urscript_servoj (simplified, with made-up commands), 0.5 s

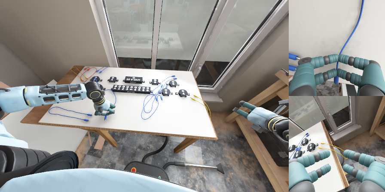R joints 113 113 -121 135 -131 44 -30, 460 -395 189, 78 0 -62, -24 -92 -30, 25, tips 19 -21 109, 19 21 109, -19 21 109, -19 -21 109. L joints 94 76 -119 118 78 -67 154, 382 318 32, 0 0 -100, 32 -95 0, 0, tips 19 8 107, 19 -2 108, -19 -6 107, -19 6 107. Torso joints 694. Base. Head 12 50. Camera 127 16 589, 62 13 -77, 21 -98 0
right: servoj([1.9723, 1.9680, -2.1120, 2.3623, -2.2898, 0.7748, -0.5238])
right: rq_move(197)
right: set_thumb([0.019, -0.021, 0.109])
right: set_index([0.019, 0.021, 0.109])
right: set_middle([-0.019, 0.021, 0.109])
right: set_ring([-0.019, -0.021, 0.109])
left: servoj([1.6371, 1.3183, -2.0749, 2.0677, 1.3631, -1.1770, 2.6886])
left: rq_move(255)
left: set_thumb([0.019, 0.008, 0.107])
left: set_index([0.019, -0.002, 0.108])
left: set_middle([-0.019, -0.006, 0.107])
left: set_ring([-0.019, 0.006, 0.107])
set_torso([0.694])
set_base([0.000, 0.000, 0.0000])
set_head([0.2079, 0.8809])

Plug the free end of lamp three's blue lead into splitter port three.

right: servoj([1.9724, 1.9670, -2.1128, 2.3616, -2.2905, 0.7746, -0.5229])
right: rq_move(198)
right: set_index([0.019, 0.020, 0.109])
left: servoj([1.6686, 1.3429, -2.0426, 2.0949, 1.3951, -1.2363, 2.6782])
left: set_thumb([0.019, 0.006, 0.106])
left: set_index([0.019, 0.002, 0.106])
left: set_middle([-0.019, -0.004, 0.106])
left: set_ring([-0.019, 0.004, 0.106])
set_base([0.000, 0.000, -0.0001])
